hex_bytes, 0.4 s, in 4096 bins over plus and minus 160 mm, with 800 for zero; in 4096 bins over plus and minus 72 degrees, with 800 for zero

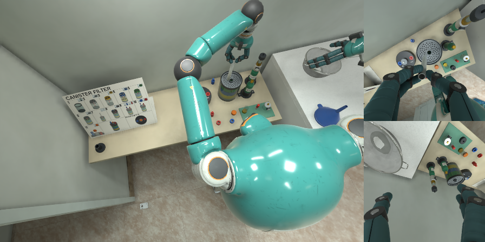R 548 621 534, -38 81 44, -76 0 -65, 126, tips 0 -75 146, 12 74 147, -12 74 147. L 194 662 568, -5 100 2, 95 5 -32, 4, tips 0 10 145, 12 -10 146, -12 -12 146. Base. Camera 988, -8 93 37, 100 8 0

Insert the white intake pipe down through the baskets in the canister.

8008008008008008000008008008008008008008008008008CB8C187E7FF7E8801FFF800800800800800800800800800800800800
